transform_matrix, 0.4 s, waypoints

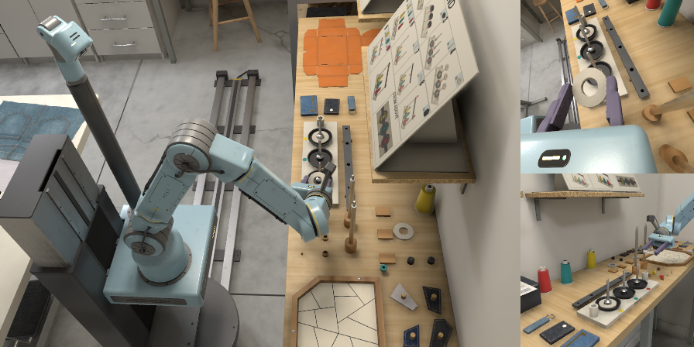R 542 117 133, 19 90 -39, 98 -20 2, 49. Base. Camera 538 -698 1169, -13 63 -77, 99 9 -10
matrix: 0.062 0.980 0.190 0.542 0.385 -0.199 0.901 0.117 0.921 0.017 -0.390 0.133; gripper: 0.049
base: 0.000 0.000 0.000

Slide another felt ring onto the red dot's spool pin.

matrix: 0.149 0.970 0.192 0.546 0.535 -0.242 0.809 0.194 0.831 -0.018 -0.555 0.128; gripper: 0.048
